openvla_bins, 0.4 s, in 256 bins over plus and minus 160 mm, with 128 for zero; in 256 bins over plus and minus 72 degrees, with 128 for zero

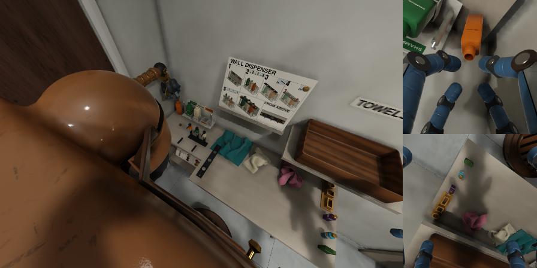R 642 346 336, 0 60 80, -70 -57 42, 195, tips 0 -110 179, 109 0 179, 0 109 179, -109 0 179. L -225 -327 1126, 14 31 94, -72 69 -12, 43, tips 0 31 178, 31 0 179, 0 -31 178, -31 0 178. Base. Head 45 53. Camera 946, 0 -60 -80

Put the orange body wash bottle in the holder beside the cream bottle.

128 128 128 128 128 128 255 128 128 128 128 128 128 128 128 128 128 128 128 133 138 158 125 128 130 14 128 123 126 121 128 124 128 135 124 135 128 124 128 128 128 128 128
